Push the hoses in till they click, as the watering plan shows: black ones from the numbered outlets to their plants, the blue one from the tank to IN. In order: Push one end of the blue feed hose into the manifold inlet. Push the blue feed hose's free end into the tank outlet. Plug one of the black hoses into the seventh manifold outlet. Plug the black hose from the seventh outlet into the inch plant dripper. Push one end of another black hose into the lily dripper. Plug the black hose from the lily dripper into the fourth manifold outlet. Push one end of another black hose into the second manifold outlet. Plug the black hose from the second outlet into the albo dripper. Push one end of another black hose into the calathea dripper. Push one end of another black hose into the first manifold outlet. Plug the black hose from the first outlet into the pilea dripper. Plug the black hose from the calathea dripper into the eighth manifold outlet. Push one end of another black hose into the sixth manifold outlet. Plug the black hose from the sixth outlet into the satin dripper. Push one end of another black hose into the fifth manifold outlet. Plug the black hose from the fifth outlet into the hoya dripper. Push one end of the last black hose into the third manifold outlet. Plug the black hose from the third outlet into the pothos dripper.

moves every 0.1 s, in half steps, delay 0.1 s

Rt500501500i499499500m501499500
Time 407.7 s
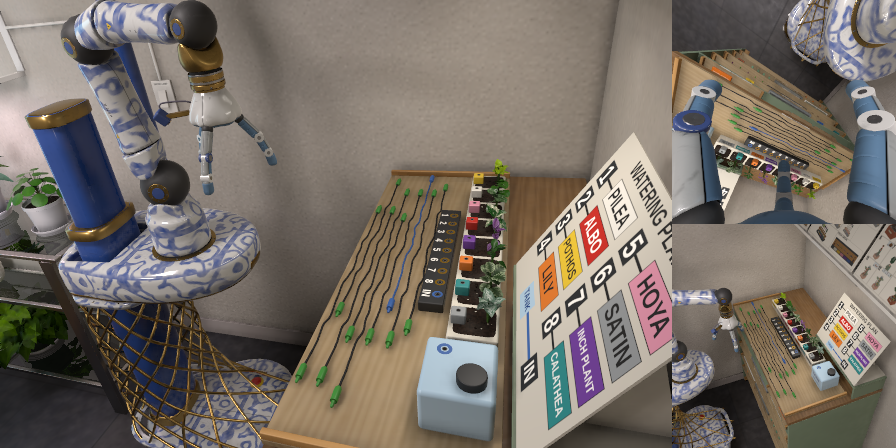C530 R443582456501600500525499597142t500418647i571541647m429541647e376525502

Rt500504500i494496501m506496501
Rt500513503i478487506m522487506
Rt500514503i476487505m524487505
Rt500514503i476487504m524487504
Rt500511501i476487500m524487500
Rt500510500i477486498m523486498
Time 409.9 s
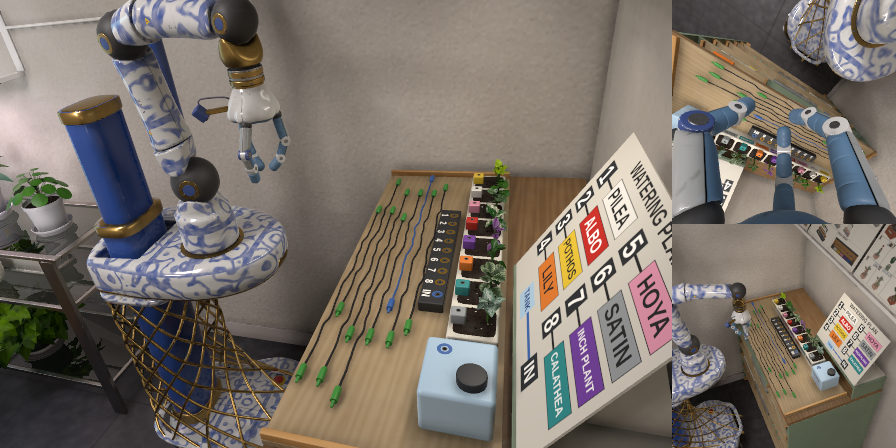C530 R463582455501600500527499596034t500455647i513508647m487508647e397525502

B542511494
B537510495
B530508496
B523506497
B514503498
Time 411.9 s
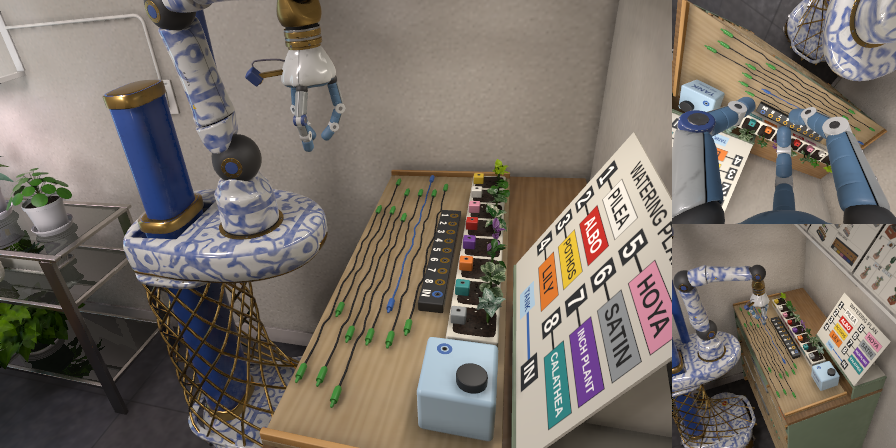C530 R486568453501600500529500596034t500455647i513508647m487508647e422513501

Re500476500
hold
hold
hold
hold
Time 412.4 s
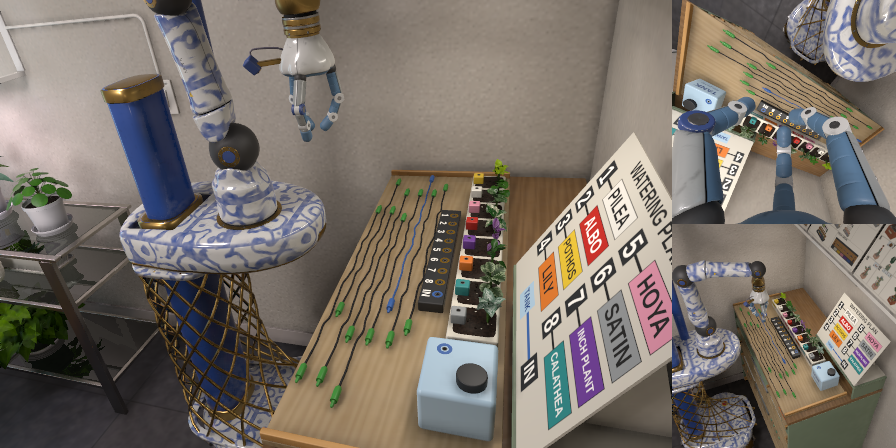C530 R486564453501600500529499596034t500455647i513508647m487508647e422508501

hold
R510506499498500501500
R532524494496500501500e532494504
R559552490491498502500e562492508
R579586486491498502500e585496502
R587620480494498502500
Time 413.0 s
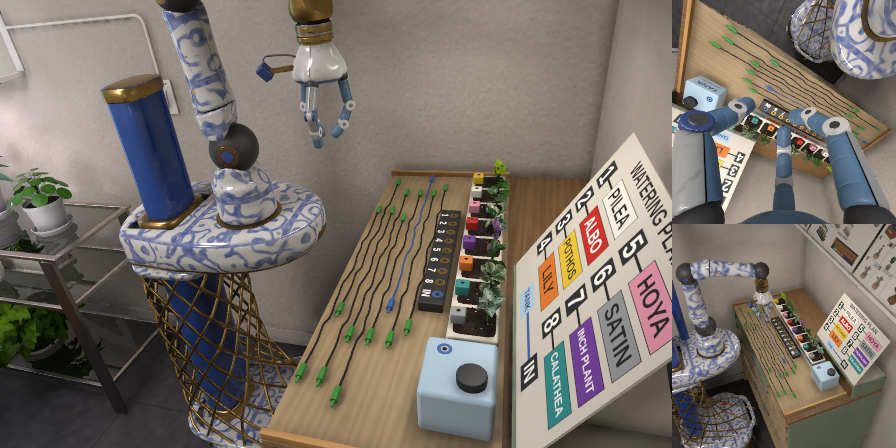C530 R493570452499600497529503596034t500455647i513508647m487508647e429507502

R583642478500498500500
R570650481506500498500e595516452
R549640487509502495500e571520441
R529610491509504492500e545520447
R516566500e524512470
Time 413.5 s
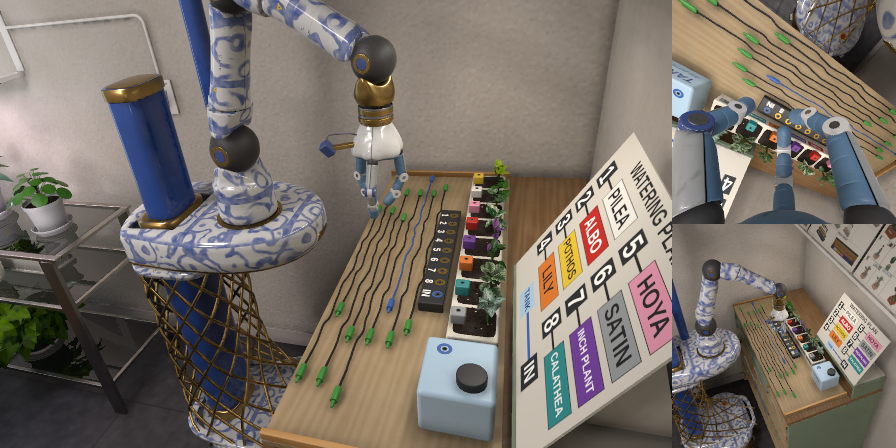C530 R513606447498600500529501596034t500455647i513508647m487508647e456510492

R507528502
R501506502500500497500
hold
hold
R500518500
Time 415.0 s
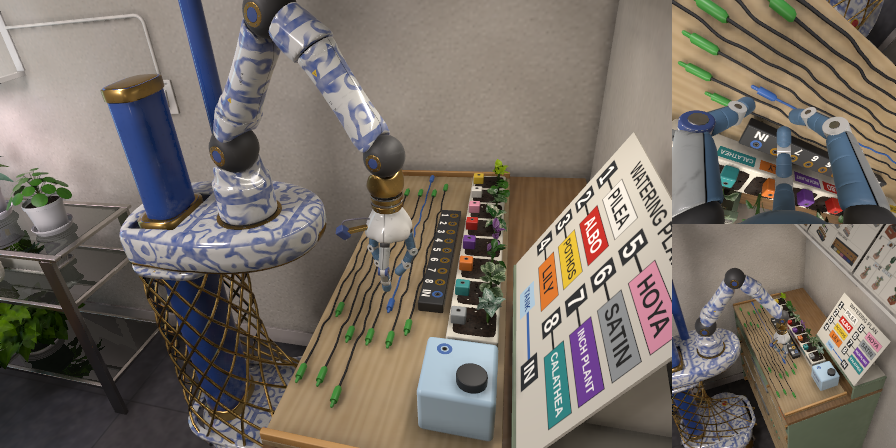C530 R515644447500600502530498595034t500455647i513508647m487508647e473521478

hold
hold
hold
hold
hold
R499514496500502500500
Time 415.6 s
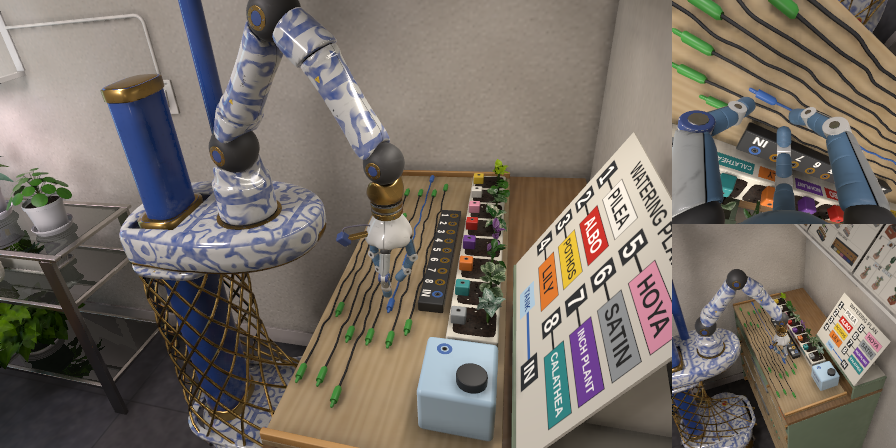C530 R516647447501600502530498595034t500455647i513508647m487508647e474522477

R498530491500504500500
R497534490500504500500
R496530493
R497524497500502500500
R500518500
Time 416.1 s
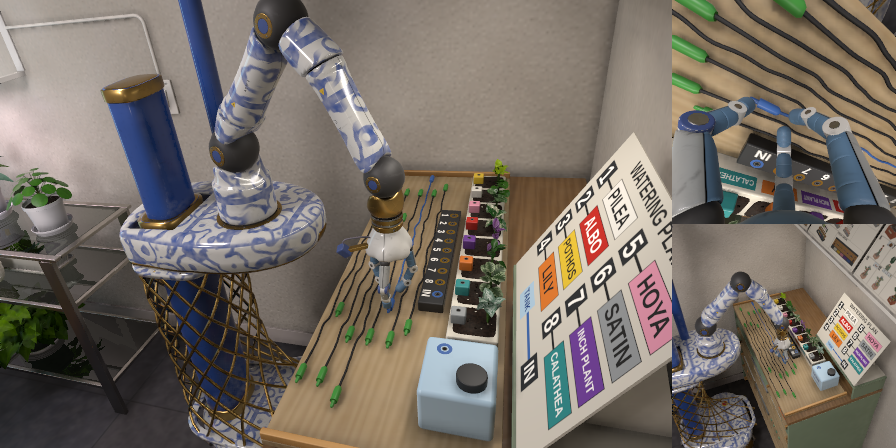C530 R515653445501600502532498595034t500455647i513508647m487508647e477525473

hold
hold
R500500500
Rt500500499
Rt500501499
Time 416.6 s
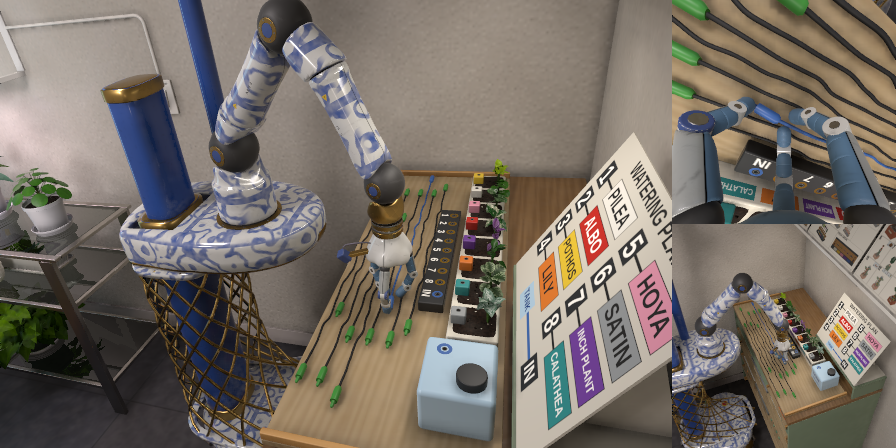C530 R515655445501600502532498595034t500455647i513508647m487508647e478526472

hold
hold
R500502500t500501501
R500504500
Rt500500502
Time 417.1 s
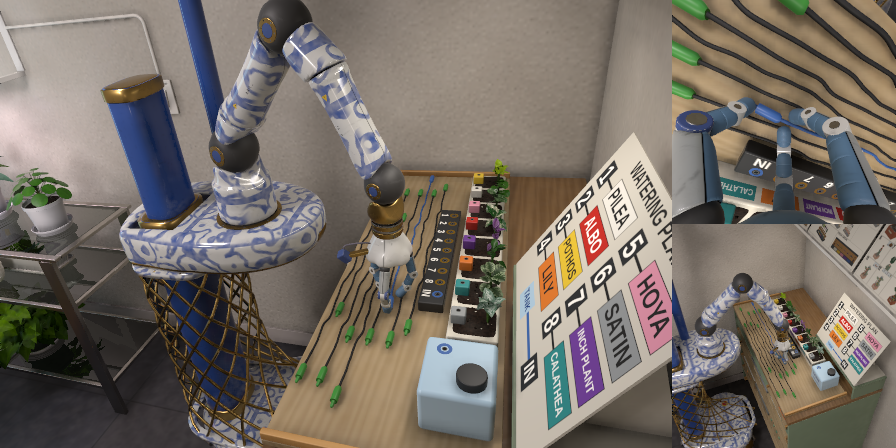C530 R515656445501600502532498595034t500456646i513508647m487508647e479526472

hold
hold
Rt500499500
R500502500t500499499
Rt500498498i496498500m504498500
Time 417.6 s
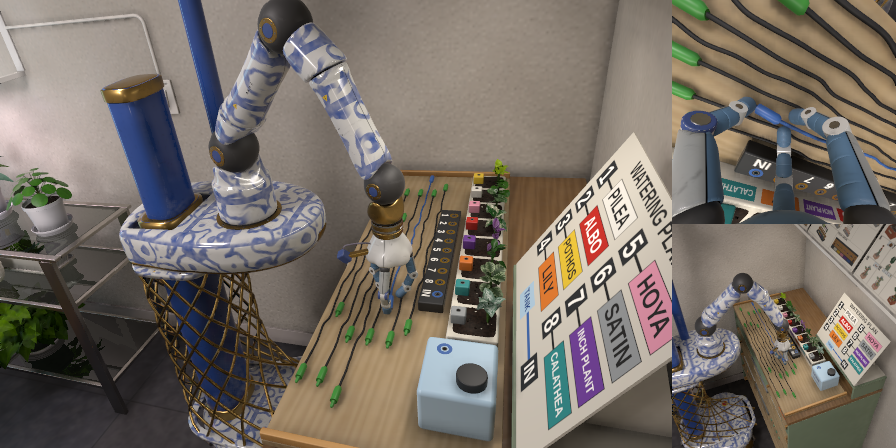C530 R515656445501600502533498595034t500455647i513508647m487508647e479527472

Rt500498497
Ri496498500m504498500
Rt500500499
Rt500501501
Rt500501502
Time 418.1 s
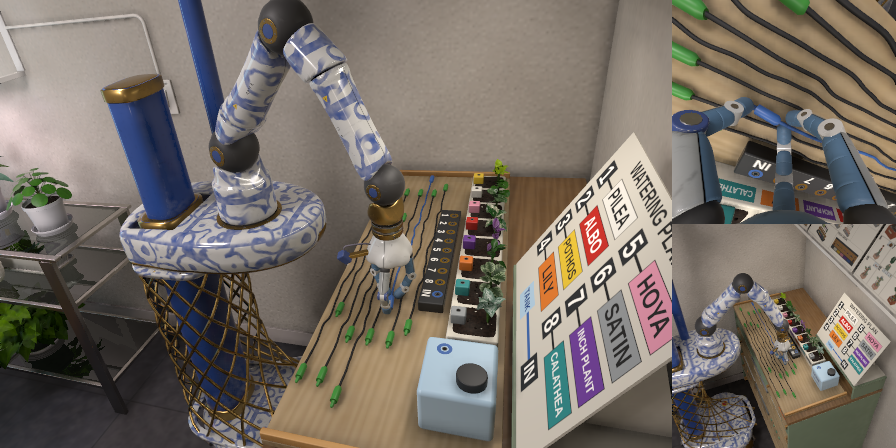C530 R515656445501600502532498595029t500454644i509505647m491505647e479527472

Rt500501503
Rt500503503
hold
Rt500504501
Rt500503500
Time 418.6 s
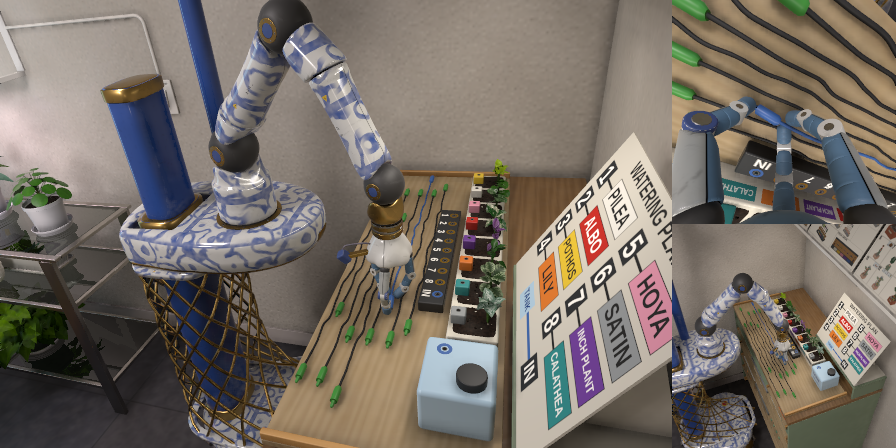C530 R515656445501600502533498595027t500456648i509505647m491505647e479527472

Rt500502498
Rt500498498
R500500503494500502500t500496498
R501496504480500507500t500495498
R504490507469498510500t500498499
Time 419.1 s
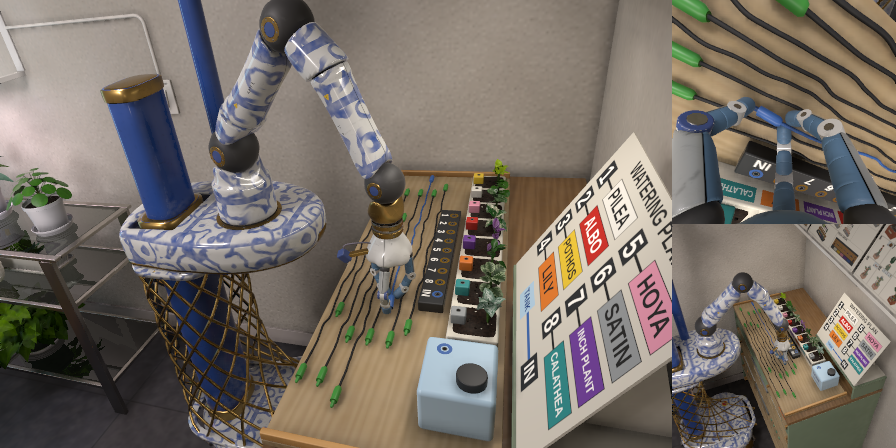C530 R515656445499600498533502594028t500454646i509505647m491505647e479526473

R505488509463498512500t500501501
R504490507461500512500
R504490507461500512500t500502501
R505490509462500514500
R504490507460500515500
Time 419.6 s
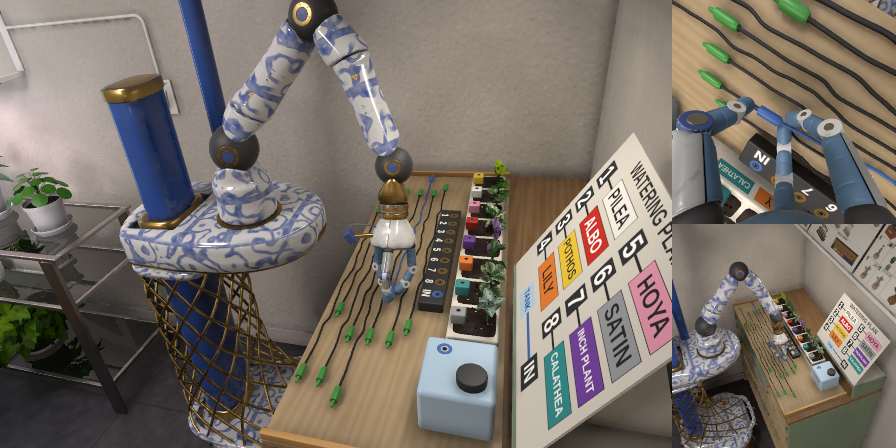C530 R515653446489594467530535589028t500454647i509505647m491505647e490527497

R505488506459500513500
R506488508459500513500
R504488507459500513500
R504490507461498512500e521572610
R505492506469498510500
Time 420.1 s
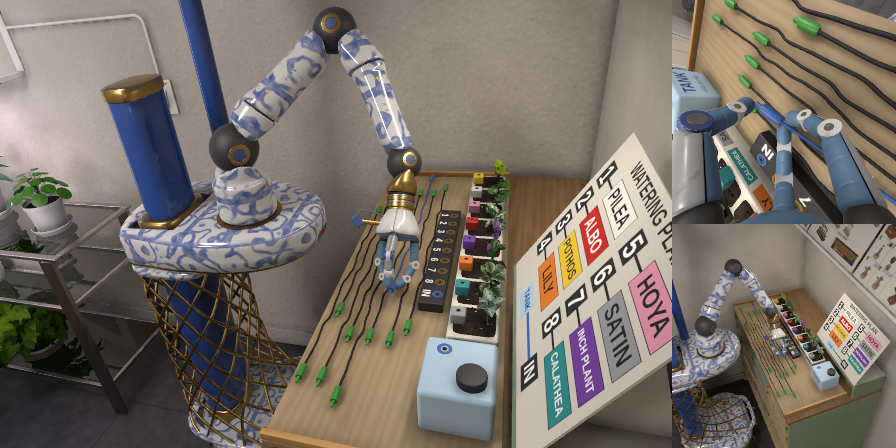C530 R515651447478575437524566571028t500455647i509505647m491505647e499539526

R503494503483500504500
hold
hold
hold
hold
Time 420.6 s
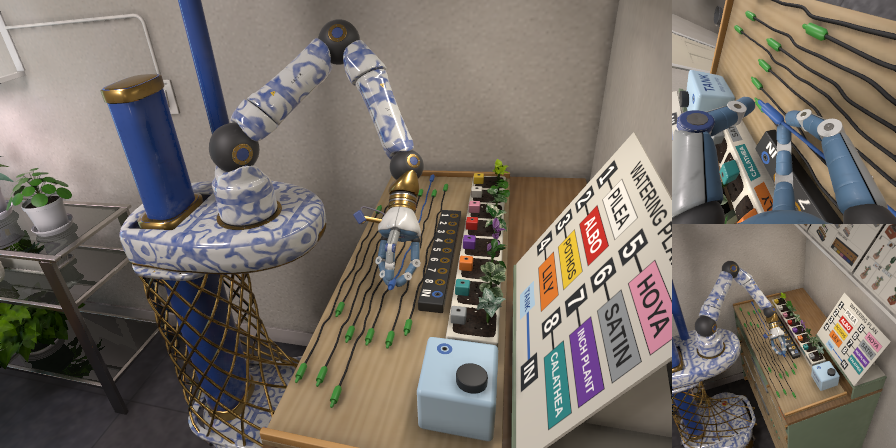C530 R516650447477567430522574563028t500455647i509505647m491505647e500547537

hold
Rt500509501i498499500m502499500
Rt500504503
Rt500504503
Rt500504502
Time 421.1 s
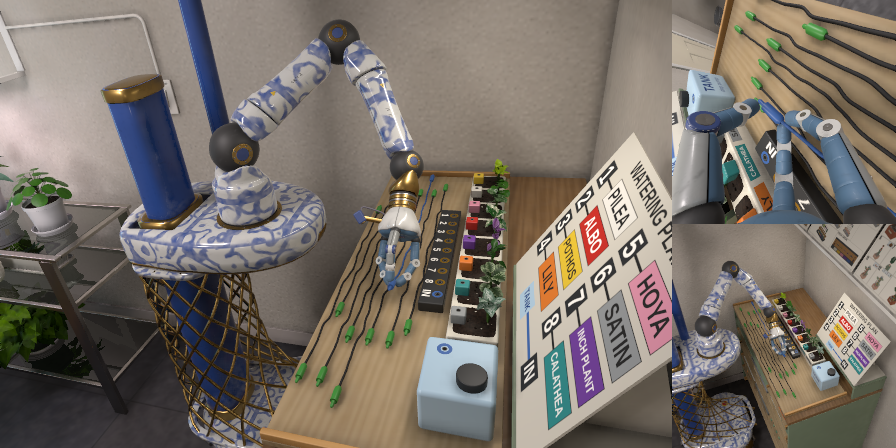C530 R516650447477567429522574563024t500460648i508505647m491505647e500547537

Rt500506502
Rt500507501
Rt500508500
Rt500510499
Rt500510499
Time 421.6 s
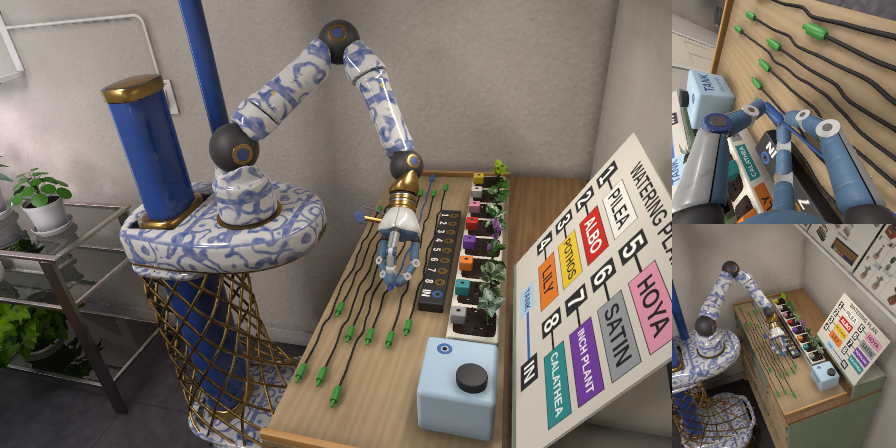C530 R516650447477567430522574563018t500468650i508505648m491505648e500547537

Rt500509499
Rt500509499
Rt500509498
Rt500508497i497498499m503498499
R500490500i494496499m504498499
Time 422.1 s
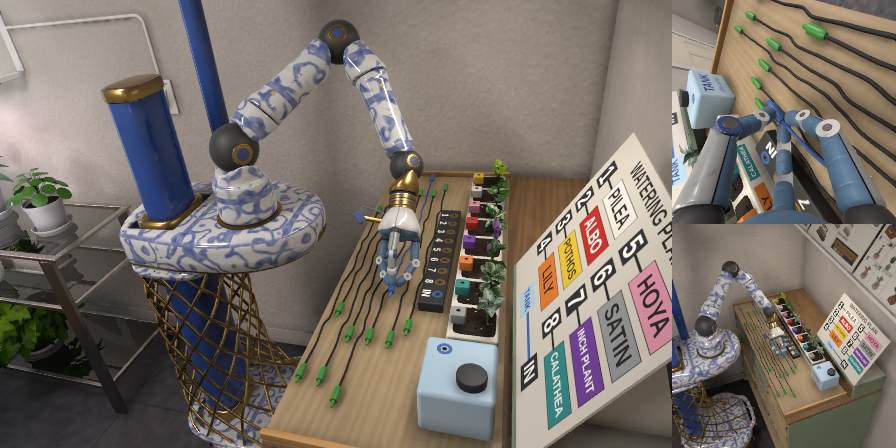C530 R516650447477567430522574563009t500482649i508505648m492505648e500547537

R500478500t500506497i495497497m505497497
R500464500503500500500t500510496i490494494m510494494
R500456500506500498500t500509497i492495494m510495494
R498460501512500495500t500508497
R500472503519500495500
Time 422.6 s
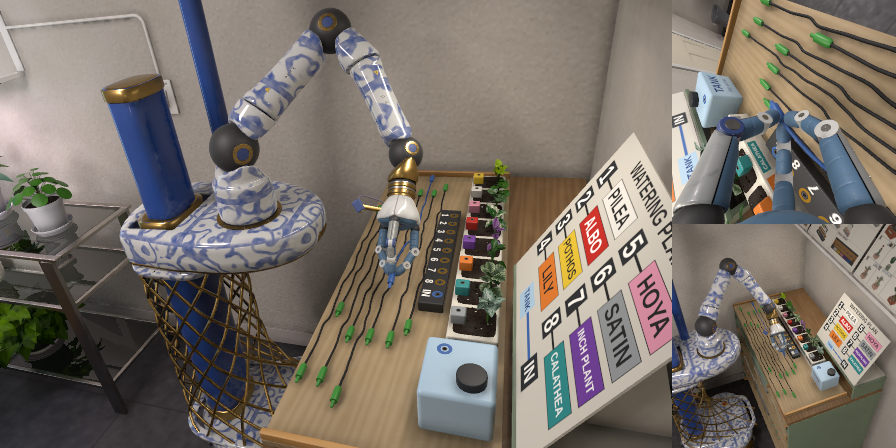C530 R516642448478570432523572566005t500486647i507504647m492505647e496540534

R501478502523500494500
R501478502525500492500
R500478503525502492500
R500480503525502492500
R500484503523500494500
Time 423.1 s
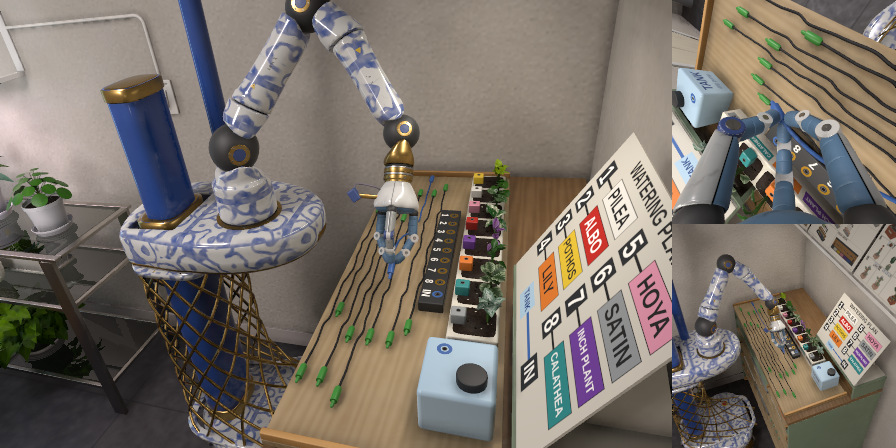C530 R516636449483584448527555579005t500486647i508505647m492505647e486525521

R500486503519500495500
R501490502510500497500
hold
hold
hold
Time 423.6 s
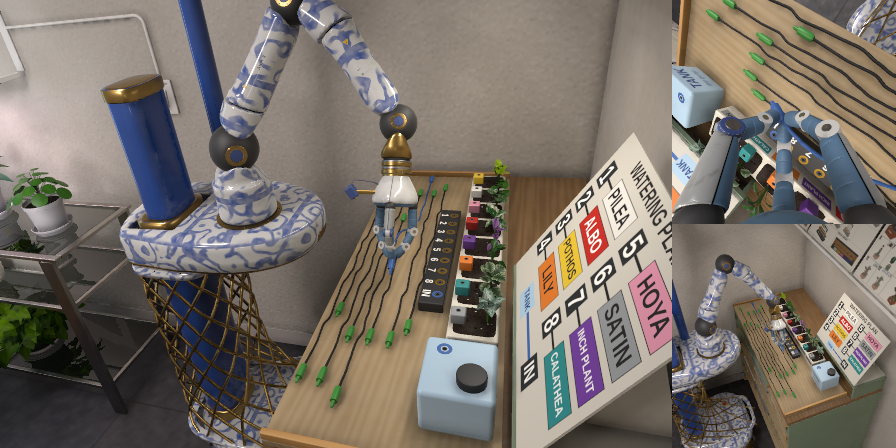C530 R517633450486589457529545585005t500486647i508505647m492505647e480520512

R507502496510496499500
R518502493520490502500
R525502487527486501500
R531504484533482502500
R536506481540478501500
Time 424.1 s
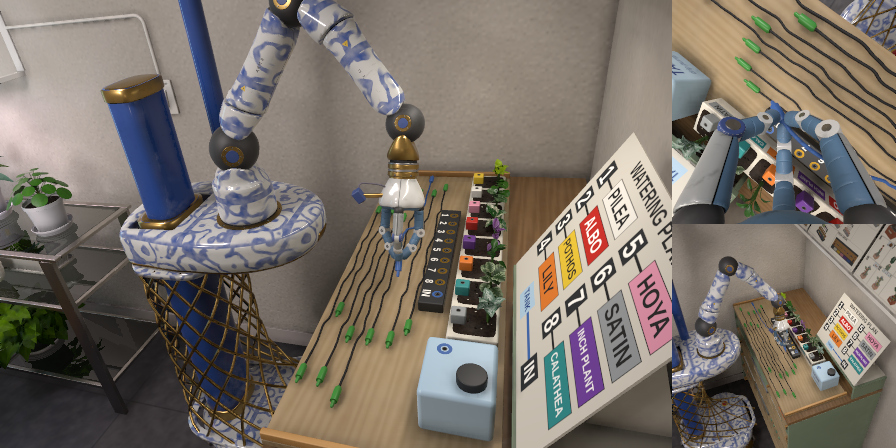C530 R521634448488595470522532592005t500486647i508505647m492505647e481520505

R542506478543476498500
R543506477545476494500e516526422
R540506480543476493500
R537508482538478492500
R531510484532482492500
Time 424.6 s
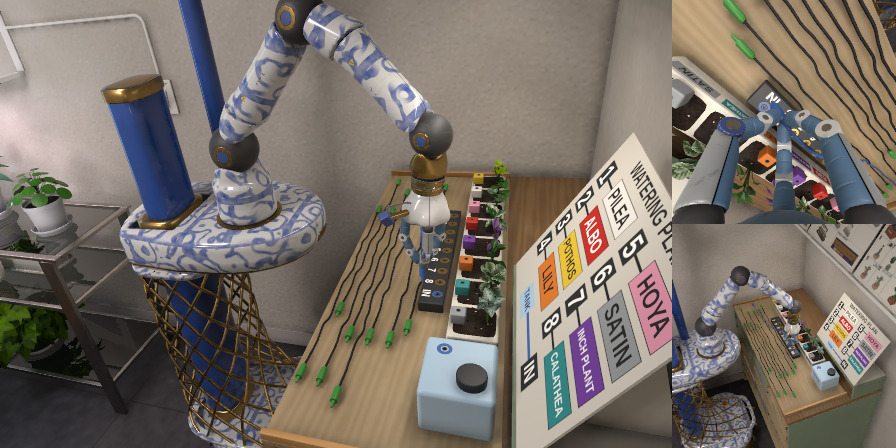C530 R532635444493600505500495600005t500486647i508504647m492505647e485526486

R524514488526486494500
R516518492519490495500
hold
R502504499503498497500
hold
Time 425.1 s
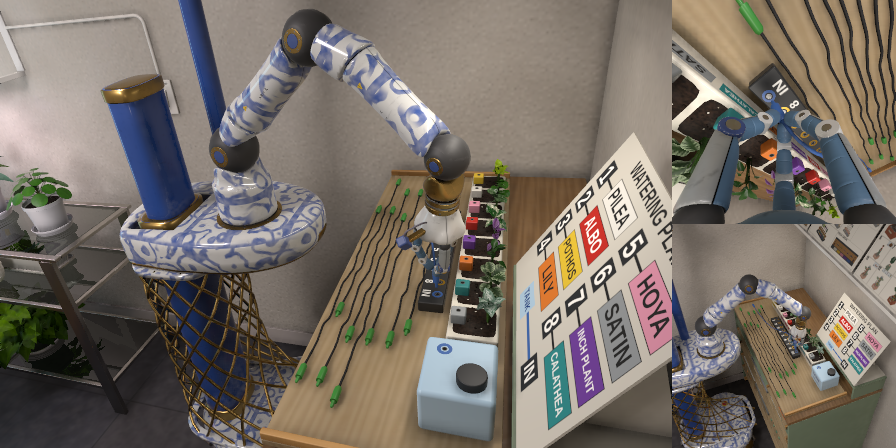C530 R537638442496598521490479597005t500486647i508504647m492505647e488533474

hold
R498506491
R496510485
R497512490
R502510499
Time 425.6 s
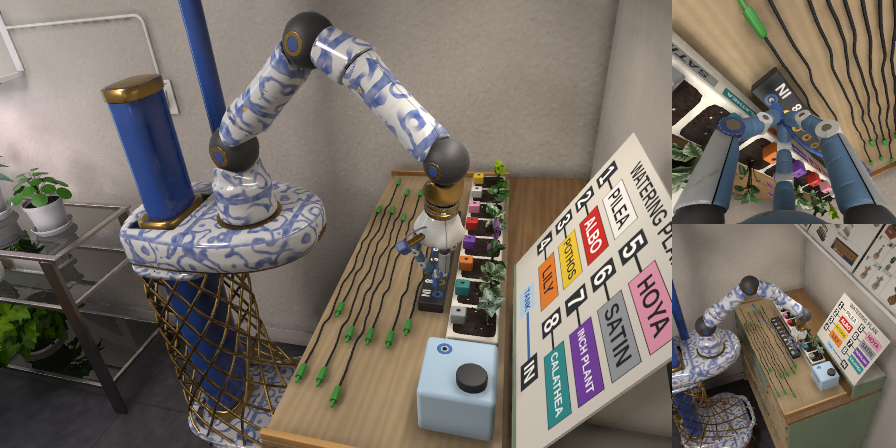C530 R536640440496598521490478597005t500486647i508504647m492505647e488534472

R503508503
R503508503
R501508502
R501506502
hold
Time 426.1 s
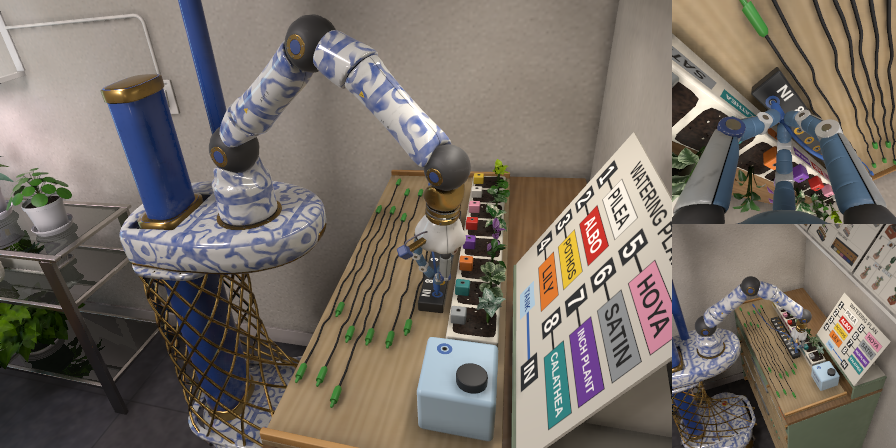C530 R537642441496598521490478597005t500486647i508504647m492505647e489535472

hold
hold
R500500497487500497500
R499502496476500496500
R500502497472500495500
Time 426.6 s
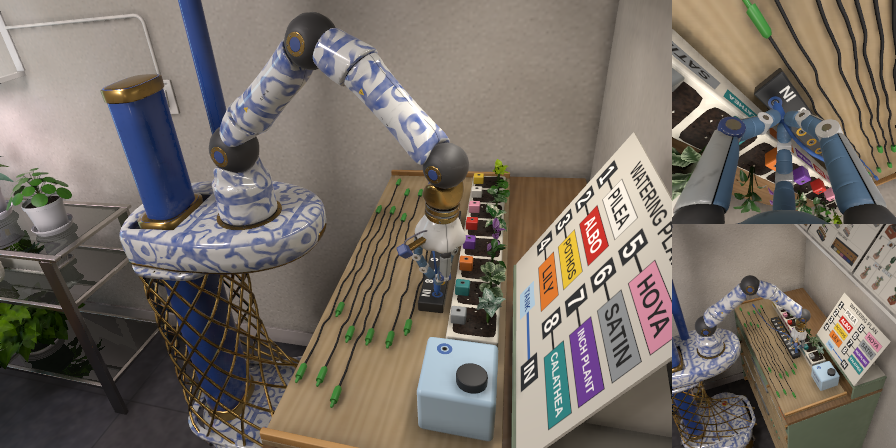C530 R537642440498599515490484598004t500487647i508504647m492505647e489534473

R501504494473500496500
R500506497482500497500
R499512498
R499514498
R500516497
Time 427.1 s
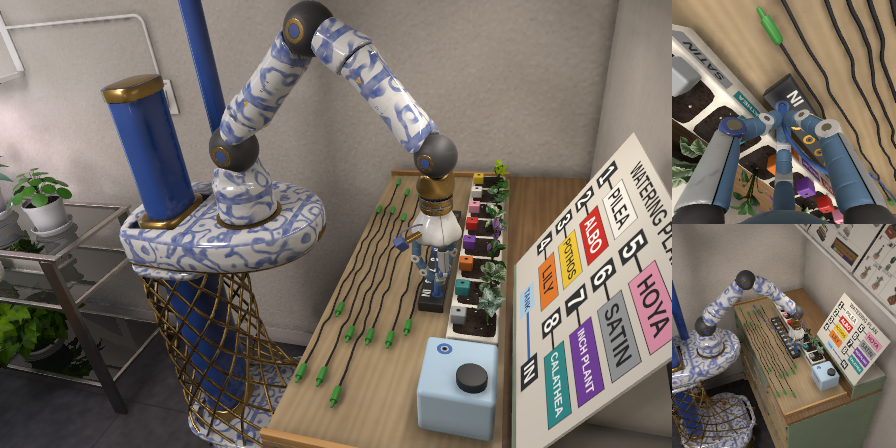C530 R537644439500600500490500599002t500489646i508503647m493504647e488530480

R500516500
R500518500
hold
hold
hold
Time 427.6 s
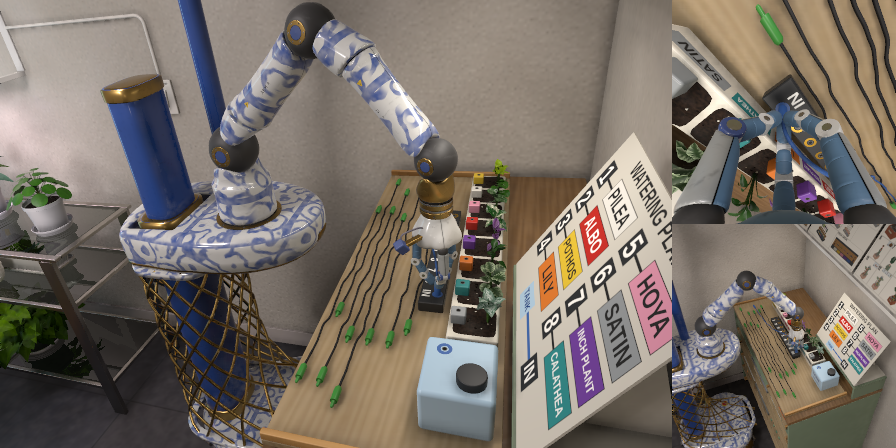C530 R537645439500600500490500599002t500489646i508503646m493504647e489531480

hold
R499512498
R500516497
hold
hold
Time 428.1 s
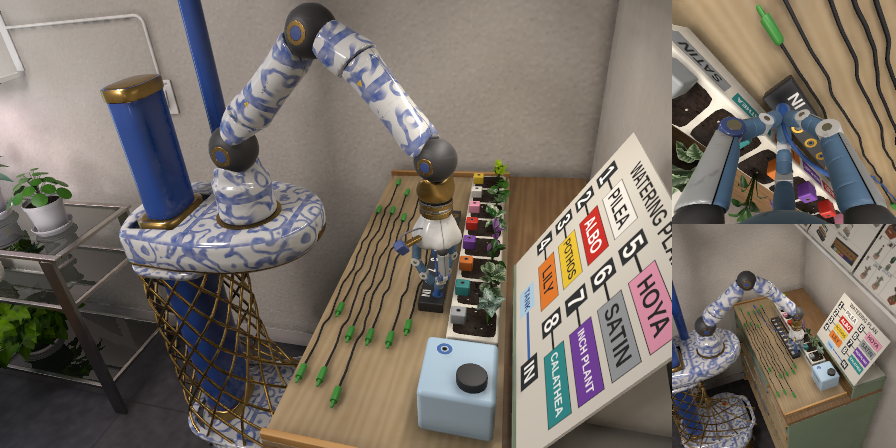C530 R537645439501600500490500599002t500489646i508503646m493504646e489531480

R500508500
R500502500
R499498498
R499494498
hold
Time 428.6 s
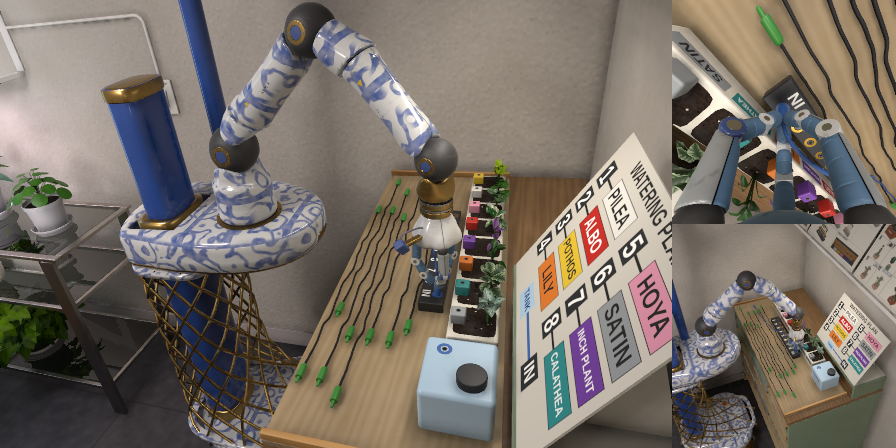C530 R537645439500600500490500599002t500489646i508503647m493504647e489531480

R502496499
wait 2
R500500500
Rt500501499i495498497m504497497
Rt500496500i502502499m497501499
Rt500493501i507505500m493504500
Rt500493501i508505500m492505500
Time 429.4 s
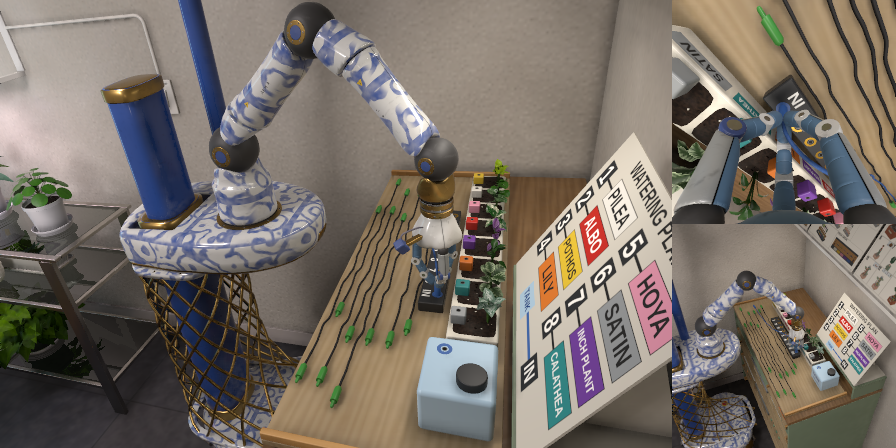C530 R537645439500600500490500599003t500489646i508504647m492505647e489531480

Rt500496501
R500496500m497502500
R499476498t500494500i506504500m494503500
R501450494t500489500i510506500m490505500
R502430483t500487500i511507500m488507500e482480513
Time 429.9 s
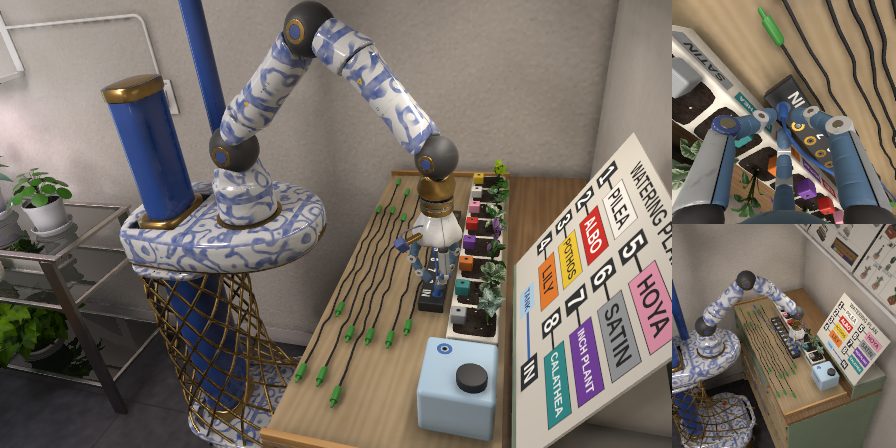C530 R537643439500600500490500599020t500481647i516509647m484509647e488530480

R503422472m491505500
R504426473i505503500
R502436480
R502462490
hold
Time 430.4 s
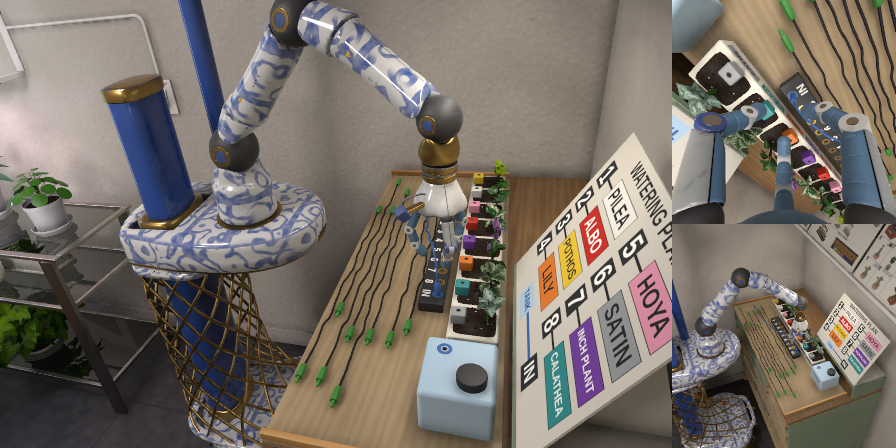C530 R538624434501600500490500599046t500469647i527516647m473516647e483525482

hold
hold
Rt500488500i493496501m507496501
Rt500486500i495497502m506497502
Ri495497502
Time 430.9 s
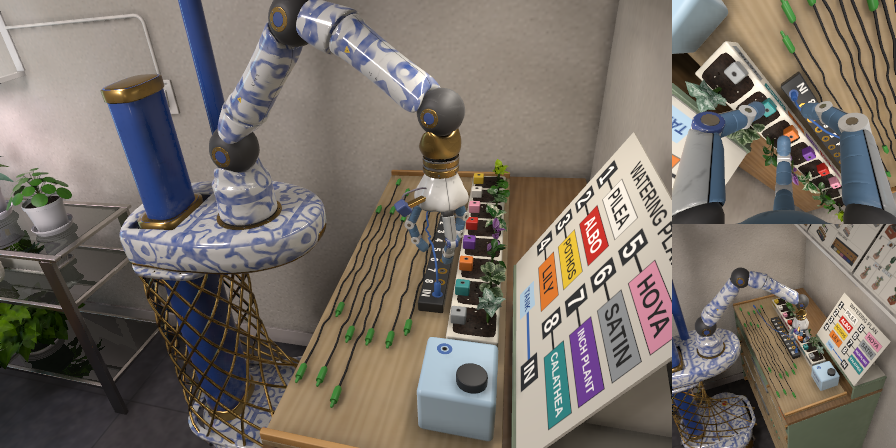C530 R538622433500600500490500599047t500463647i525515647m475514647e482525482

Ri493496500m507496500
Ri491495499m509495499
Ri492495498m508495498
hold
hold
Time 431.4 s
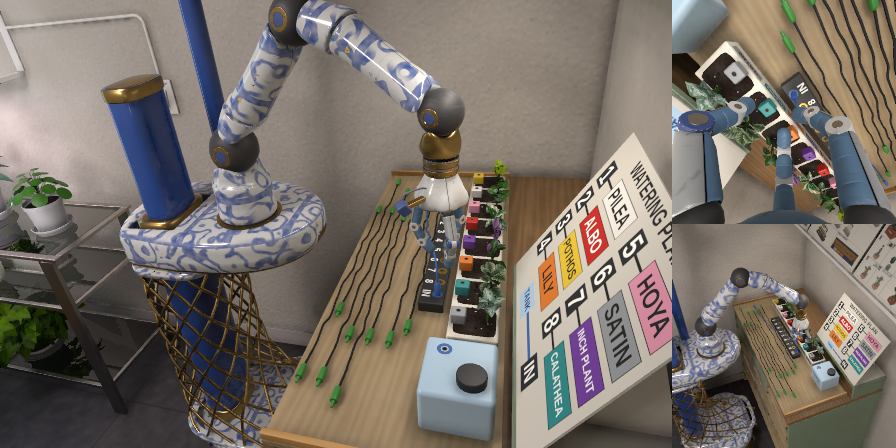C530 R538622433500600500489500599037t500455647i515509647m485509647e482525482

hold
R501500517500512500500
R503500534500526500500
R505498550500538500500
R508498563500548500500
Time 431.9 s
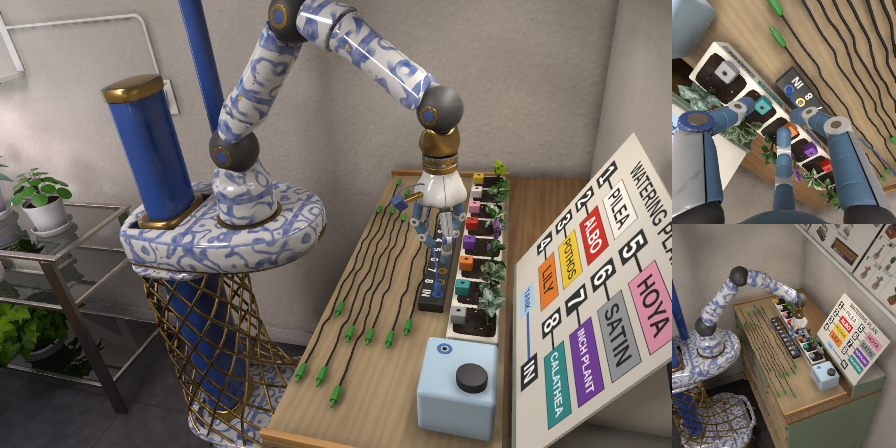C530 R538622438500600500502500600035t500455647i514508647m486508647e482524484

R512498576500558500500
R512498583500564500500
R512500589500568500500
R512500589499568498500
R512500592499570498500
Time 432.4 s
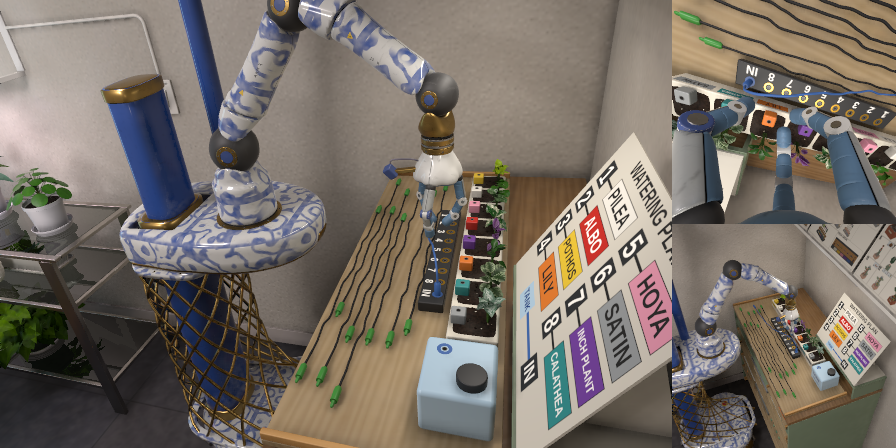C530 R541622460500600500556500583035t500455647i514508647m486508647e481521496

R512498592502570499500
R513500591502570499500e498496551
R512500589500570500500e498498554
R513500591500570500500
R512500592500570497500
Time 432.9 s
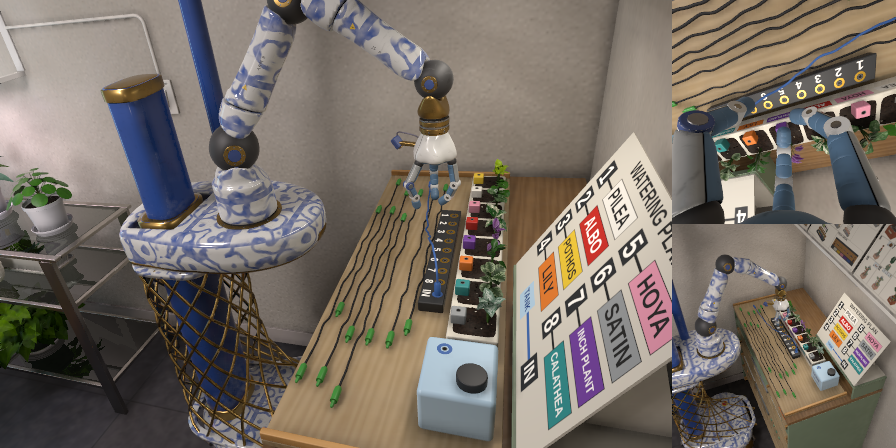C530 R544622484500600499594501533035t500455647i514508647m486508647e479519510

R512498592500570497500
R512498589500570497500
R513500591502570499500
R513500591502568499500
R512498592500570497500
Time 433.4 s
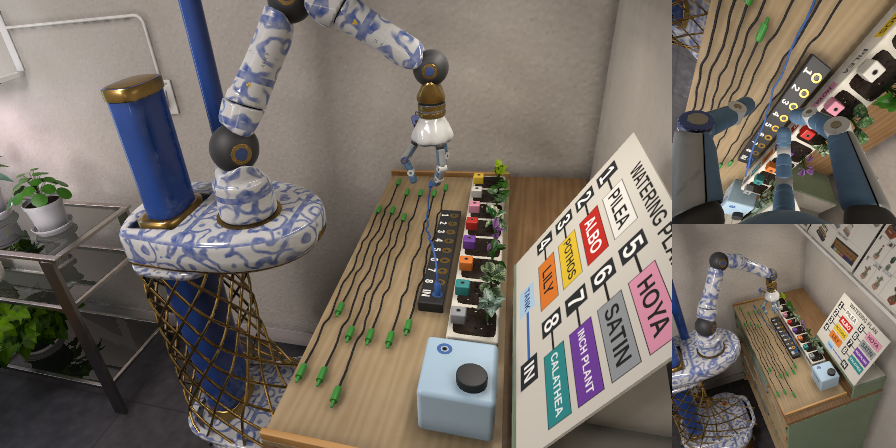C530 R547622509500600499595500469035t500455647i514508647m486508647e478520522

R512500592500570497500
R512500592500570497500
R512500592500570497500e496524561
R513498591500570497500
R513500591500568497500
